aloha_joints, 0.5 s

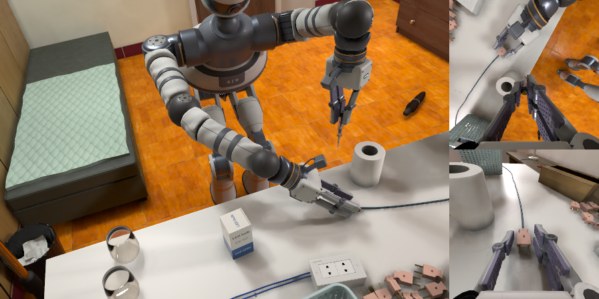R joints 120 0 80 40 139 33 -62, 659 135 26, 34 78 -53, 94 -34 11, 38. L joints 149 15 89 46 104 110 -25, 555 155 214, 0 0 -100, -86 -52 0, 10. Torso joints 242. Camera 1192 -226 766, -74 11 -66, 24 97 -11
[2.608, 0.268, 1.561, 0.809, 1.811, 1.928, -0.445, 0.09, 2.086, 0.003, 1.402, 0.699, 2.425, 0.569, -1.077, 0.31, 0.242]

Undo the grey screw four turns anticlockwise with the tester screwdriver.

[2.608, 0.268, 1.561, 0.808, 1.811, 1.928, -0.445, 0.00, 2.077, -0.008, 1.415, 0.674, 2.430, 0.589, -1.102, 0.01, 0.242]
